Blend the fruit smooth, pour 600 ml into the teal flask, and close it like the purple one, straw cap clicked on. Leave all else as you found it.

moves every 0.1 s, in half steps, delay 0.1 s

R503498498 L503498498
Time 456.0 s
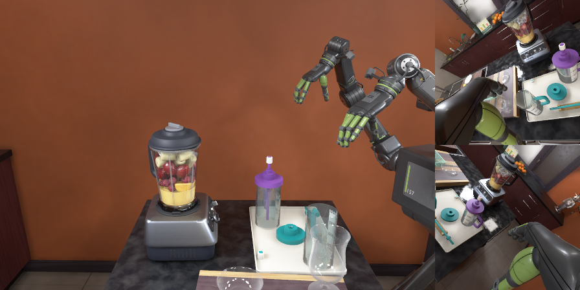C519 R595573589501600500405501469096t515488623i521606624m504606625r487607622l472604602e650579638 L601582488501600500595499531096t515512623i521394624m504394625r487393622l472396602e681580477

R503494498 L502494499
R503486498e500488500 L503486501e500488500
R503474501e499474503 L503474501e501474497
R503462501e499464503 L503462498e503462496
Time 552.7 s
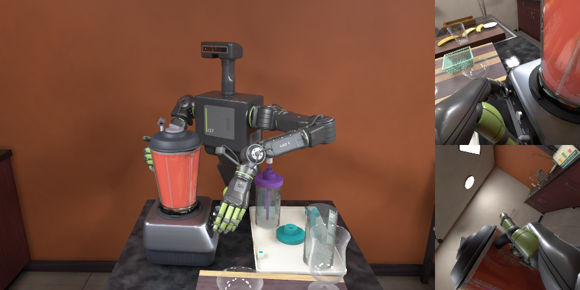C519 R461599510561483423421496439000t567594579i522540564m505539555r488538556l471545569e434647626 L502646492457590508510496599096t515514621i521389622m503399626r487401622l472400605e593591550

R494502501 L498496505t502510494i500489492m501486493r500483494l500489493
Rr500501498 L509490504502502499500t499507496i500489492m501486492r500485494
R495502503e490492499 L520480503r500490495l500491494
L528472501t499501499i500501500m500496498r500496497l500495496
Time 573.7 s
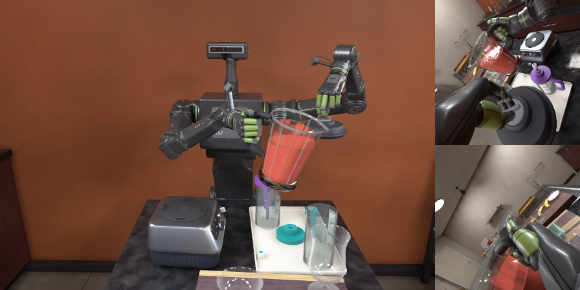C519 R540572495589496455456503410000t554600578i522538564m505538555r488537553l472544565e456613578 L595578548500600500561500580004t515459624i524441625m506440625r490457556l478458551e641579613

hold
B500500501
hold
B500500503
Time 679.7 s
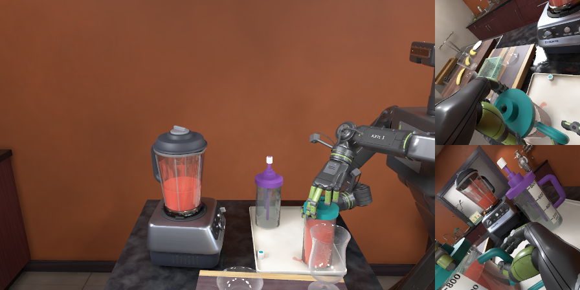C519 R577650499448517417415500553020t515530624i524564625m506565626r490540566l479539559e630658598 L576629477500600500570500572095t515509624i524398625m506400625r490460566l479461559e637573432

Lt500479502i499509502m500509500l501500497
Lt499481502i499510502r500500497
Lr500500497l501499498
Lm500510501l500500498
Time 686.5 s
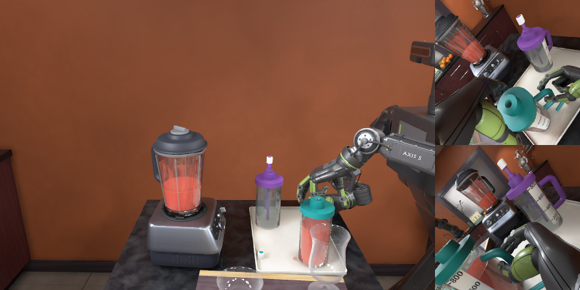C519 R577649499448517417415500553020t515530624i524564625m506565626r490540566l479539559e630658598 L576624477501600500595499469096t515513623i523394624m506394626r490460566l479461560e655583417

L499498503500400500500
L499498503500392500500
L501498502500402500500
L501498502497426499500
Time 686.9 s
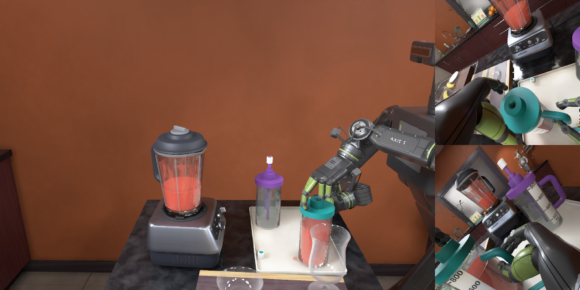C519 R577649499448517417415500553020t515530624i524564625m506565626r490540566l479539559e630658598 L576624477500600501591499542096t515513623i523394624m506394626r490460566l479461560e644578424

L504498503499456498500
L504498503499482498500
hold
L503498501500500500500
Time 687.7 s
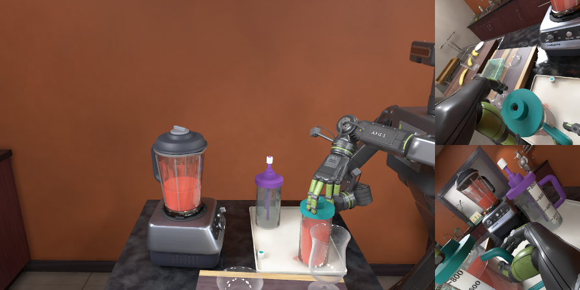C519 R577649499448517417415500553020t515530624i524564625m506565626r490540566l479539559e630658598 L576624477500600500569500572096t515513623i523394624m506394626r490460566l479461560e636576431

hold
hold
hold
hold
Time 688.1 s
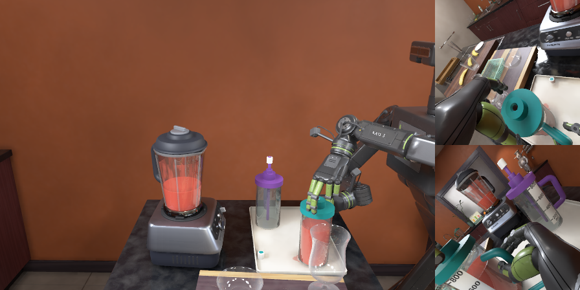C519 R577649499448517417415500553020t515530624i524564625m506565626r490540566l479539559e630658598 L576624477500600500569500572096t515513623i523394624m506394626r490460566l479461560e636576431

hold
R502498503 L500498504
R503498505 L498500508
R504498507 L493504513
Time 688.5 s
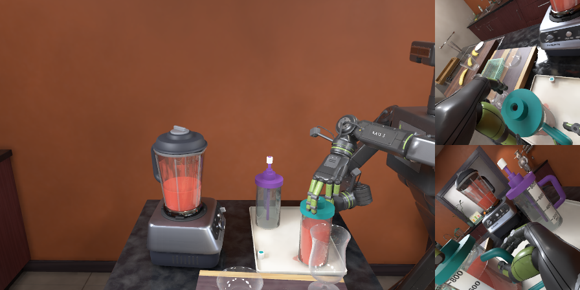C519 R577649499448517417415500553020t515530624i524564625m506565626r490540566l479539559e630658598 L575624477500600500569500572096t515513623i523394624m506394626r490460566l479461560e636576431

R502498508 L492506514
R502498508 L492508511
L497512506
R504498507 L500514504e498500501
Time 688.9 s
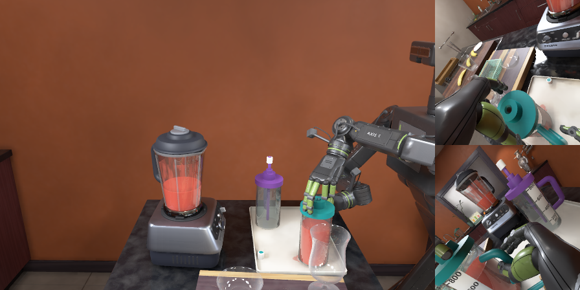C519 R577649500448517416415500553020t515529624i524564625m506565626r490540566l479539559e630658599 L573626479500600500569500572096t515513623i523394624m506394626r490460566l479461560e634576433

R502498508 L502514503
R502498508t500501500 L502508503
L502506503
R503498505 L502502503
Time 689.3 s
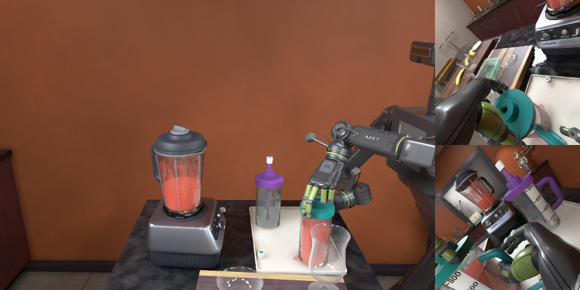C519 R577649501448517417415500553021t515529624i524564625m506565626r490540566l479539559e630658600 L573629479500600500569500572096t515513623i523394624m506394626r490460566l479461560e633577433

hold
hold
Lt500495502i500508502m501505500
Rt499501500 Li500510501
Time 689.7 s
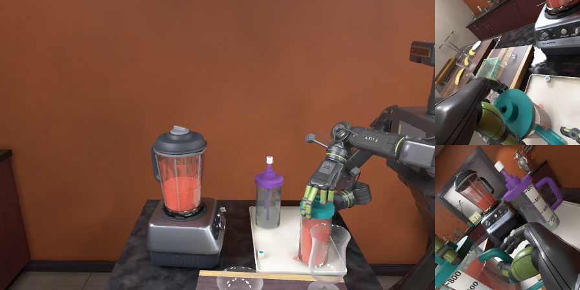C519 R577649502448517417415500553020t515529624i524564625m506565626r490540566l479539559e631658601 L573630479500600500569500572096t515513623i523394624m506394626r490460566l479461560e633577433

Lt500499500i500508501
Lt500501500i501500500m500504500
Li500499501m500504500
Lm500504499
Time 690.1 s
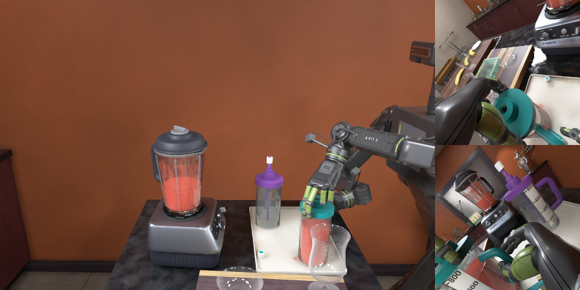C519 R577649502448517417415500553020t515530624i524564625m506565626r490540566l479539559e631658601 L573630479500600500569500572096t515512623i524401625m507399626r490460566l479461560e633577433

Lm500504500
Rt500499500 Lt499493502m500501500
Lt499486504i500504501m500503501r500500498l500500498
Lt500479504i499508501m500507500r500500497l501500497
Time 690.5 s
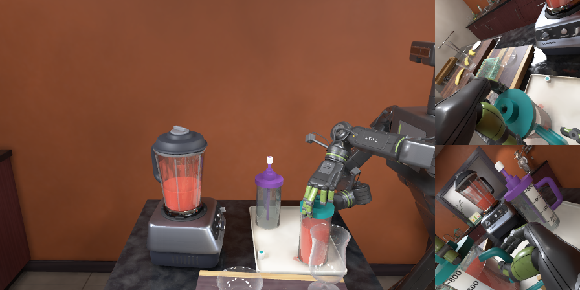C519 R577649502448517417415500553020t514530624i524564625m506565626r490540566l479539559e631658601 L573630479500600500569500572096t516512623i524400626m507402625r490460566l479461560e633577433

Lt500479504i499509502m500510500r500500497
Lr500500497l501499497
L502498499i499509502r500500497
Lr500500497l500500498
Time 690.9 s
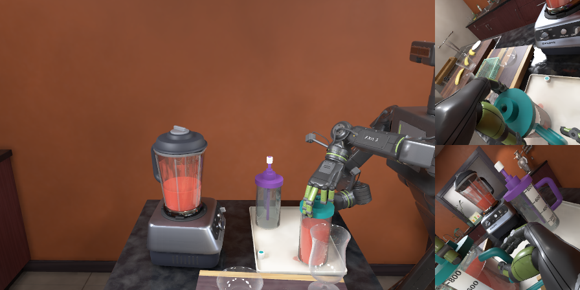C519 R577649502448517417415500553020t514529624i524564625m506565626r490540566l479539559e631658601 L573630479500600500569499572093t516509624i524401626m506402626r490460563l479460556e633577433

Lr500500497l500500498
hold
Lr500499497l500499498
hold
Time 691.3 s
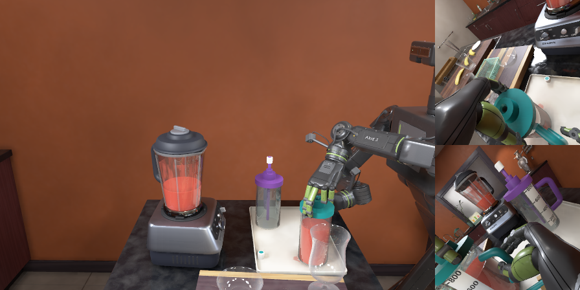C519 R577649502448517417415500553020t514529624i524564625m506565626r490540566l479539559e630658601 L573630479500600500569499572093t516509624i524401626m507403626r490460559l479460554e633577433

hold
Lr500499499l500499498
hold
hold
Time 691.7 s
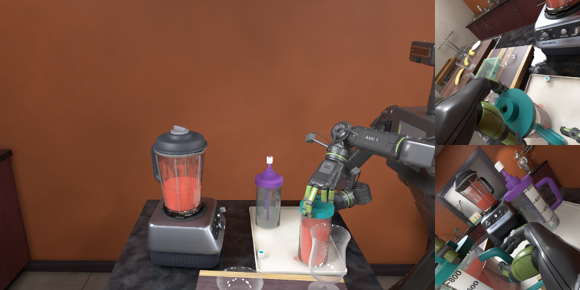C519 R577649502448517416415500553020t514529624i524564625m506565626r490540566l479539559e630658601 L573630479500600500569499572093t516509624i524401626m507403626r490459557l478459552e633577433

R503500501 Lt499480503r499499499
hold
hold
hold
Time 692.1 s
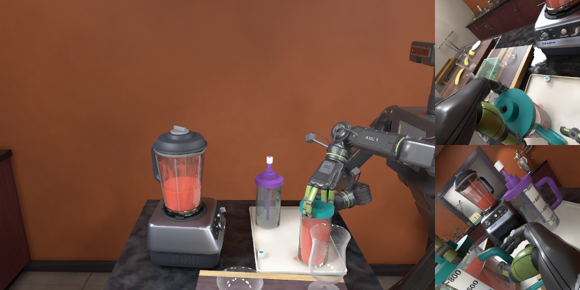C519 R577650502448517417415500553020t514529624i524564625m506565626r490540566l479539559e631658600 L573630479500600500569499572092t516509624i524401626m507402626r490458556l478458551e633577433

L503500501498520501500
L501500502498542501500
Rt501501500 L503500501500566500500
L504500503500586500500e560520448
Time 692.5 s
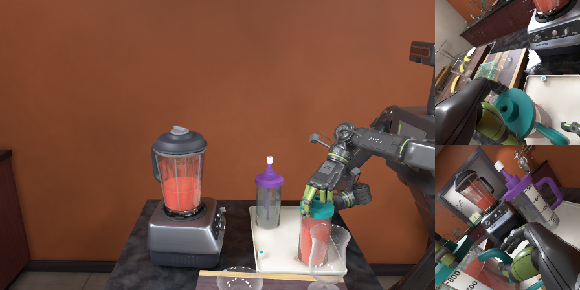C519 R577650501448517416415500553021t514528624i524564625m506565626r490540566l479539559e631658600 L573630479500600500579500561092t516509624i524401626m506402626r490458556l478458551e636578430

L504500503499598503500
L504500503501600502500
Rt500502500 L504500503500594500500t497482503i500510502r500499500
L504500503500590500500
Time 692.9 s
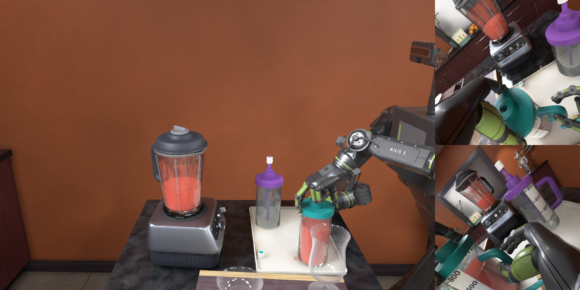C519 R577650501448517416415500553021t515528625i524564625m506565626r490540566l479539559e631658600 L573630479500600500600500497092t516508624i524400626m506402626r490458556l478458551e649583420

L504500503501588502500
Rt500503499 L504500503501586502500
L503500501500588500500
Rt500504499 L504500503500594500500
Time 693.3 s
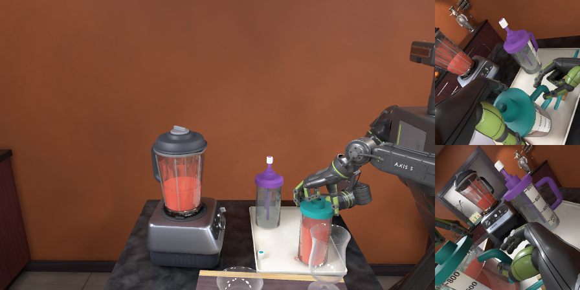C519 R577650501448517416415500553022t515528625i524564625m506565626r490540566l479539559e631658601 L573630479500600499577500437092t515508624i524400626m506402625r490457556l478458551e652588418

L504500503500600500500
Rt500504499 L504500503500602500500
L504500503499602498500t500484503i499511502m500511500
L504500503499598498500
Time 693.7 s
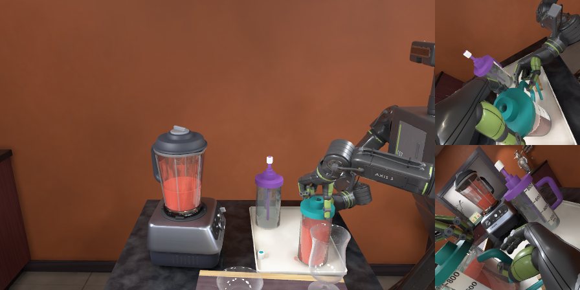C519 R577650501448517417415500553021t515528625i524564625m506565626r490540566l479539559e631658600 L573630479499600500516500401092t514507624i524400626m506401625r490457556l478458551e641591424

Rt500505499 L504500503500588500500e435490559
L504500500500568500500
Rt499505499 L504498500497544499500
L504498500497520499500
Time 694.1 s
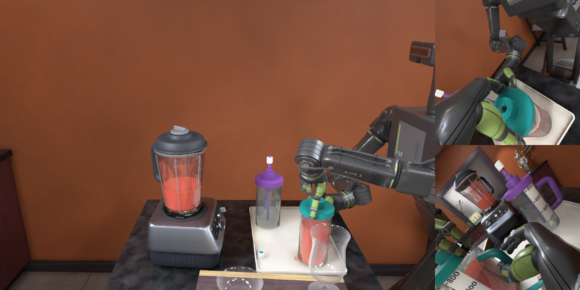C519 R577650501448517416415500553021t516529625i524564625m506565626r490540566l479539559e631658600 L573630479499600500455500411092t514508624i523400626m506402626r490457556l478458551e628590435

hold
hold
hold
hold
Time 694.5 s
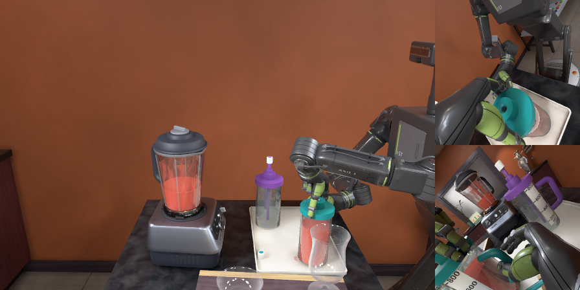C519 R577650501448517416415500553020t516529624i524564625m506565626r490540566l479539559e631658600 L573630479499600500447499415092t514508624i523400626m506402625r490457556l478458551e627590437

hold
Lt502483503
hold
Rt498505499
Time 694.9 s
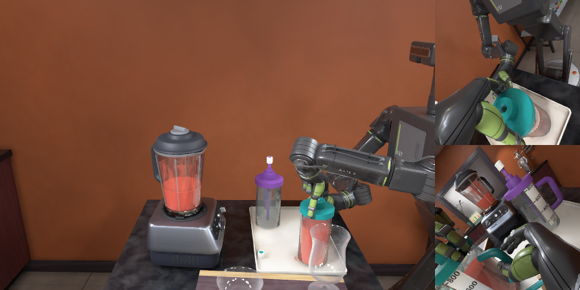C519 R577650501448517416415500553020t516529624i524564625m506565626r490540566l479539559e631658600 L573630479499600500447499415092t514508624i523400626m506402625r490457556l478458551e627590437

hold
hold
hold
hold
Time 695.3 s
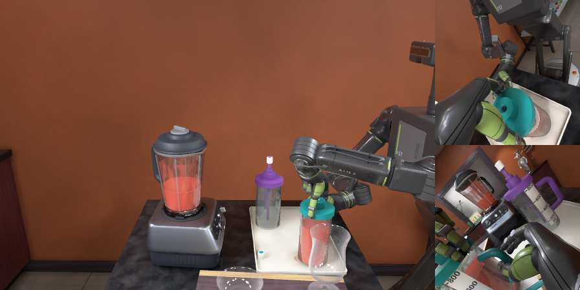C519 R577650501448517416415500553020t515530625i524564625m506565626r490540566l479539559e631658600 L573630479499600500447499415092t515508624i523400626m506402625r490457556l478458551e627590437

Rt499504499
hold
hold
L504498503500500500500
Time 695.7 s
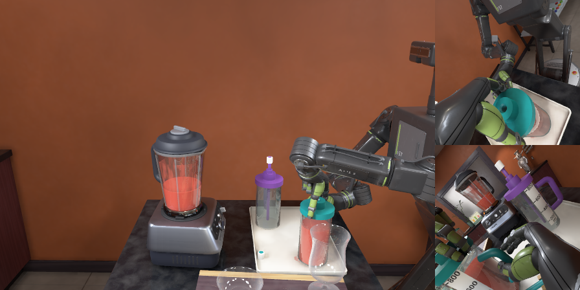C519 R577650501448517416415500553020t515530625i524564625m506565626r490540566l479539559e631658600 L573630479499600500447499415092t515508624i523400626m506402625r490457556l478458551e627590437

Lt502484503i499512502
Rt499504498
hold
Lt501486503i499510502m501509500
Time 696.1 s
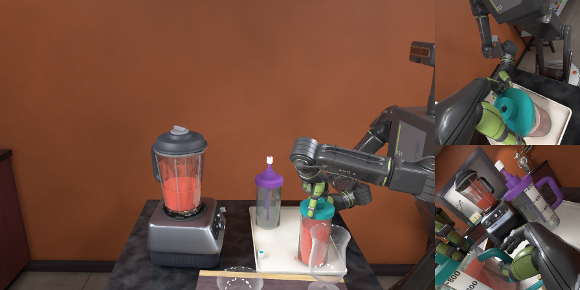C519 R577650501448517416415500553020t515530624i524564625m506565626r490540566l479539559e631658600 L573630479499600500447499415092t515508624i523401626m506402626r490457556l478458551e627590437

L503498501t501494502i500504501m501504500
Lt501500500i500499500m500499500
Rt499503499 L503500498t500502500i500498500m500497500
Rt499503500 Lt500503499i500497499m500496500
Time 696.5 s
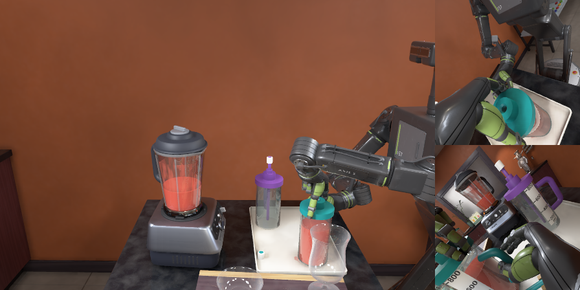C519 R577650501448517416415500553020t515530624i524564625m506565626r490540566l479539559e631658600 L573630479499600500447499415094t515509624i523399626m505401625r490457556l478458551e626590437

Rt500503500 L503498501t500503499
hold
Lm500499500
hold
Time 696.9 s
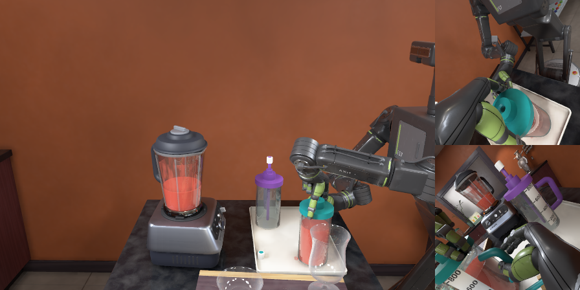C519 R577650501448517417415500553019t514530624i524564625m506565626r490540566l479539559e631658600 L573630479499600500447500415096t515512623i522396625m505397625r490457556l478458551e626590437

hold
hold
Rt501502500 Li501499500
hold
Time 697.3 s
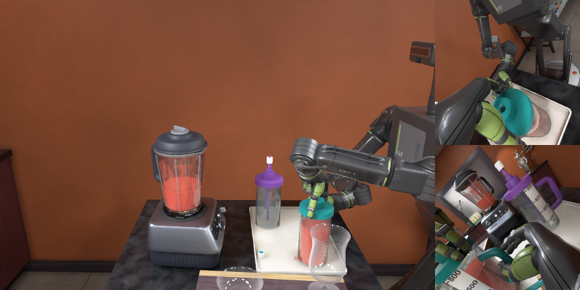C519 R577650501448517417415500553019t514530624i524564625m506565626r490540566l479539559e631658600 L573630479499600500446500416096t515512623i522396625m505396625r490457556l478458551e626590437

hold
hold
Li501501500
hold
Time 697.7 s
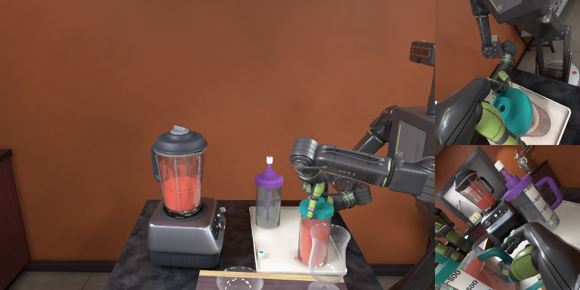C519 R577650501448517417415500553020t515530625i524564625m506565626r490540566l479539559e631658600 L573631479499600500447500415096t515512623i523395624m505396625r490457556l478458551e626590437

hold
hold
hold
Rt500502499
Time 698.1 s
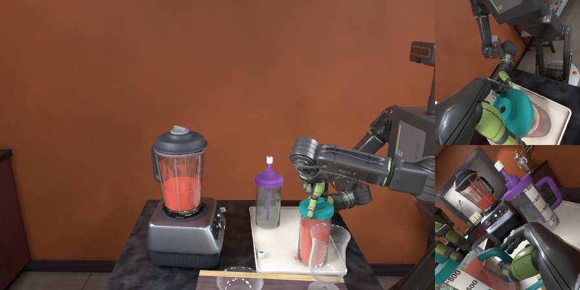C519 R577650501448517417415500553020t515530625i524564625m506565626r490540566l479539559e631658600 L573630479499600500447500415096t515512623i524397625m505396625r490457556l478458551e626590437

hold
Rt500501499 Li500499499
hold
hold
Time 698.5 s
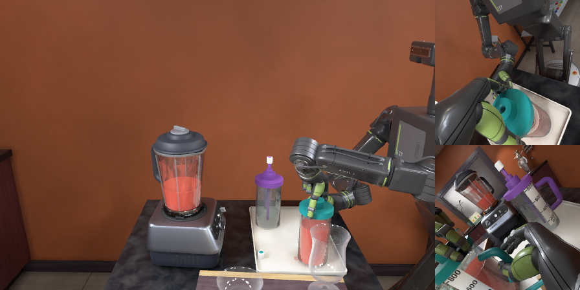C519 R577650501448517417415500553020t515530624i524564625m506565626r490540566l479539559e631658600 L573630479499600500447500415096t515512623i523397625m505396625r490457556l478458551e626590437

Li500499499
hold
hold
Li500498499
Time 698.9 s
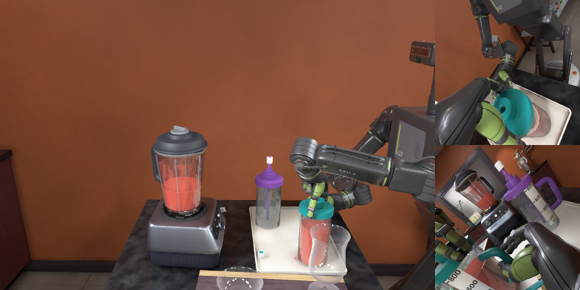C519 R577650501448517417415500553020t515530624i524564625m506565626r490540566l479539559e631658600 L573630479499600500447500415096t515512623i523397625m505396625r490457556l478458551e626590437

Li500497498
hold
Li500496498
hold
